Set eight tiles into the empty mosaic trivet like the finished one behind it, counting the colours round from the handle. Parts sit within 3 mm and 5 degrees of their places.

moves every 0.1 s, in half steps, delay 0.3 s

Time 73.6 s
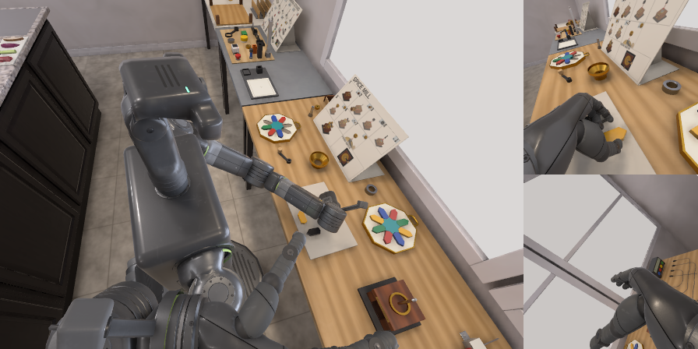C555 R519565258580497559559502420096t515488623i521606624m504606625r487607622l472604602e455610188 L583705354546588508516501401019t515477624i515429625m506457574r490460566l479461559e505675374

hold
hold
L500500506
hold
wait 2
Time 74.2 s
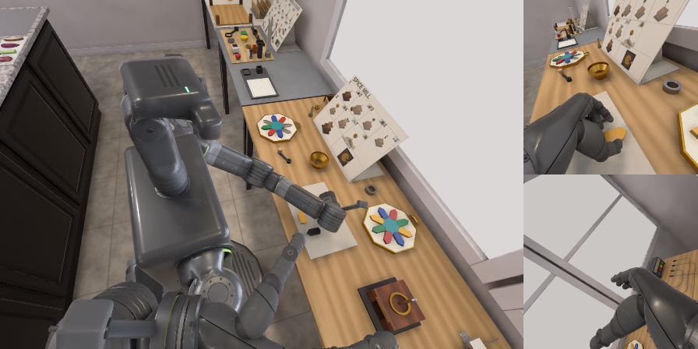C555 R519565258580497559559502420096t515488623i521606624m504606625r487607622l472604602e455610188 L583706355546588508516500401019t515477624i515429625m506457574r490460566l479461559e505675375

L500510502
L500520502e502498502
L500530502500498500500e504494506
L502530504t501497500i500503500e507490510
L502524502t500492500i500509500e507492508
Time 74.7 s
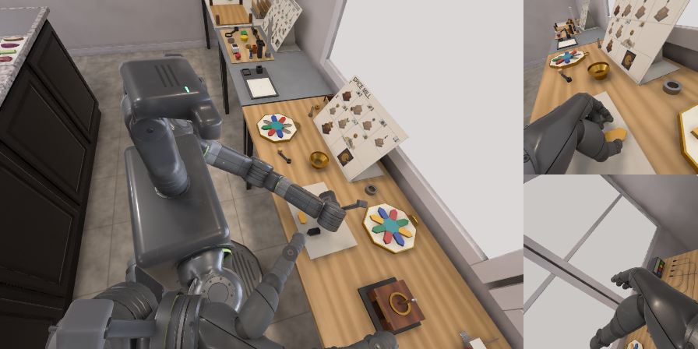C555 R519565258580497559559502420096t515488623i521606624m504606625r487607622l472604602e455610188 L583707355546588507516500401019t515477624i515429625m506457574r490460566l479461559e505676375

L502514502t500498500i500502500e504492506
L500506502t501494499i501507499m500500498r500500499l500500499
Lt501489497i501511497m500500497r500500497l500500497
Lt501487497i501513497m500500497l501500497
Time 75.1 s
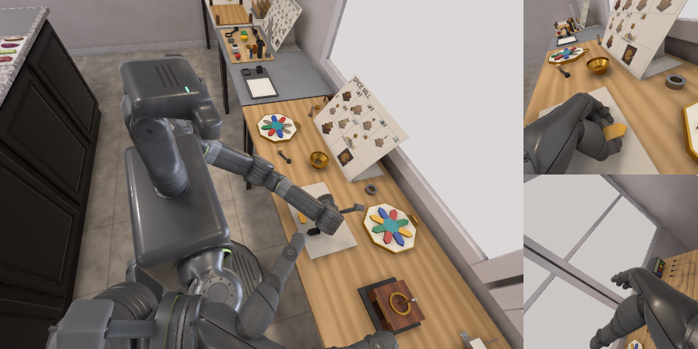C555 R519565258580497559559502420096t515488623i521606624m504606625r487607622l472604602e455610188 L583712355546588508517500401015t515474624i515432626m506457574r490460566l479461559e506674376

Lt501487497m500500497r500500497
Li502512497m500500497r500500497l501499498
L500494502m500500497l500500498
L500482504m500500497r500500497l500500498e507490510
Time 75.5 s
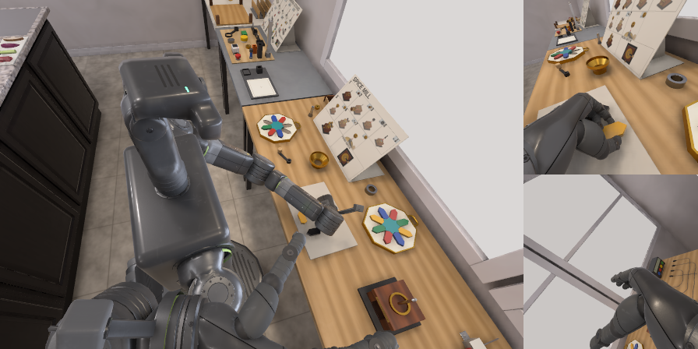C555 R519565258580497559559502420096t515488623i521606624m504606625r487607622l472604602e455610188 L583713355546588508517500401011t515472624i515435625m506457572r490460563l479461557e506674377

L497466516500504500500m500500497l500500498e510478533
L492450537500506500500i501512496m500500497r500499497l500499498e512466563
L482442561500510500500e500466590
L474442586500514500500m500499497r500499498l500499498e481474609
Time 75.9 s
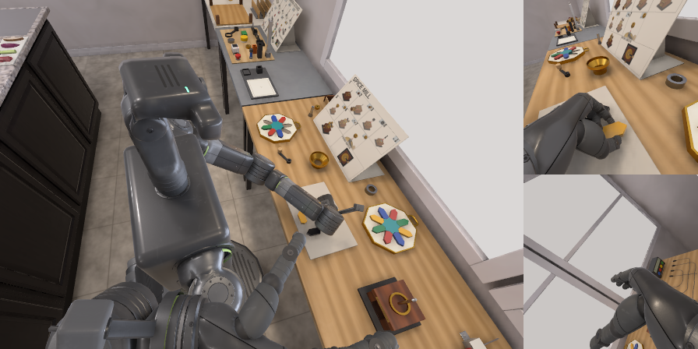C555 R519565258580497559559502420096t515488623i521606624m504606625r487607622l472604602e455610188 L583711355546588508517500401010t515471624i516435626m506457568r490460560l479460554e506673377

L467452604500518500500e460482619
L463462615500520500500e444484622
L463472615500522502500m500499499r499499499l500499500e434482617
L463478615500522502500e425480611
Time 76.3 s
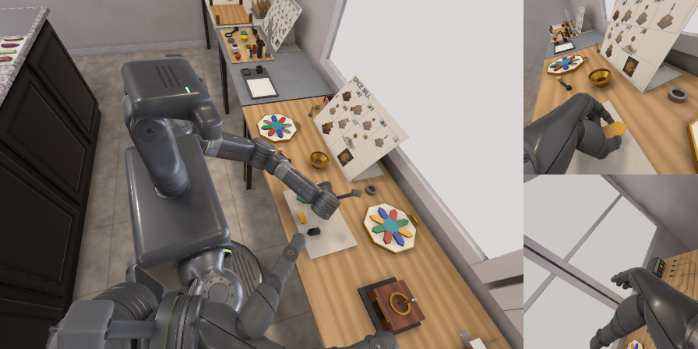C555 R519565258580497559559502420096t515488623i521606624m504606625r487607622l472604602e455610188 L579701365547588505510500401011t515471624i515435625m506456564r490459557l479459552e506668394

L464482619500520500500e415476606
L464488619500520500500e404472599
L464492619500520500500e397472587
L462496617500522500500e391474573
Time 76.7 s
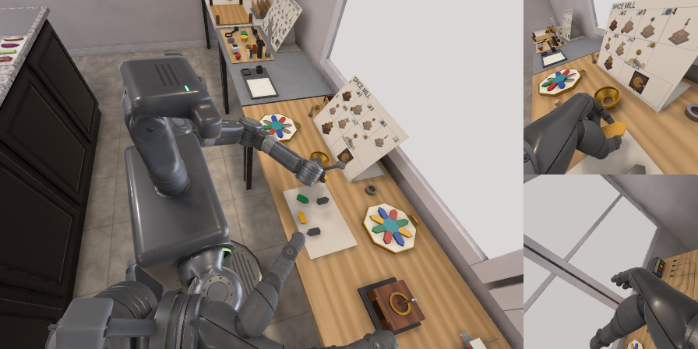C555 R519565258580497559559502420096t515488623i521606624m504606625r487607622l472604602e455610188 L572694387547588498496500400011t515471624i515435625m506455562r490458556l478458551e493664417

L462498617500522500500
L464500617500520500500
L464504617500520500500
L466508617500520500500
